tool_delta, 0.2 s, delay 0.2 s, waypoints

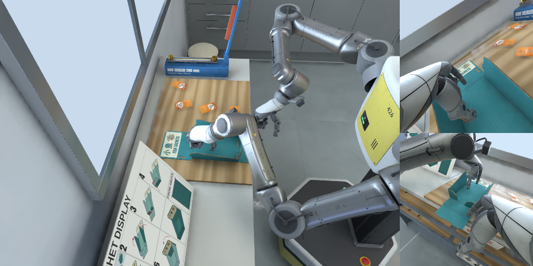R 230 884 736, 3 94 -34, -100 2 -4, 49, tips 11 6 134, 16 96 136, 7 47 80, -11 43 72. L -19 890 696, 1 99 14, 96 2 -27, 45, tips 12 -8 133, 16 -91 134, 7 -47 81, -11 -43 72. Base. Camera 932, -2 76 65, 100 3 0

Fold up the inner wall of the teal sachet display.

R515503505487490503481t503512489i500487489m500500501r500500500 L502499500497498540480t504485489i500511490m500500499r500500500 B500500500
